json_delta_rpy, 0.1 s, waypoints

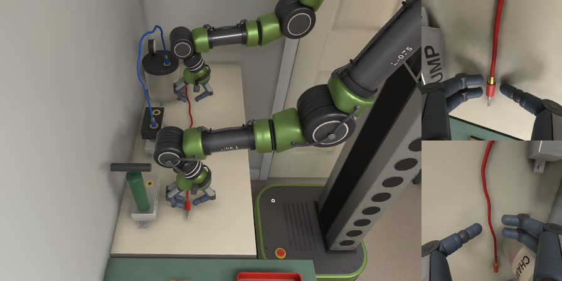R 536 -164 898, 24 1 -97, 96 12 24, 30, tips 0 -24 130, 12 23 130, -12 23 130. L 525 238 865, 19 8 -98, -98 -6 -19, 25, tips 0 21 129, 12 -21 131, -12 -21 130. Base. Camera 455 701 1662, 1 -66 -75, -100 -1 0

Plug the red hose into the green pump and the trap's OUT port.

{"right": {"position": {"x": 0.1, "y": 0.4, "z": -0.5}, "rotation": {"roll": 0.3, "pitch": 0.0, "yaw": -0.2}, "thumb": {"thumb_x": 0.0, "thumb_y": 0.1, "thumb_z": 0.0}, "index": {"index_x": 0.0, "index_y": 0.2, "index_z": -0.3}, "middle": {"middle_x": 0.0, "middle_y": 0.8, "middle_z": -0.3}}, "left": {"position": {"x": 0.9, "y": -0.9, "z": -6.7}, "grip": 0.13, "thumb": {"thumb_x": 0.0, "thumb_y": -5.0, "thumb_z": 0.0}, "index": {"index_x": 0.0, "index_y": 5.0, "index_z": 0.0}, "middle": {"middle_x": 0.0, "middle_y": 5.0, "middle_z": 0.0}}, "base": {"forward": 0.2, "left": 0.0, "turn_left": 0.0}}
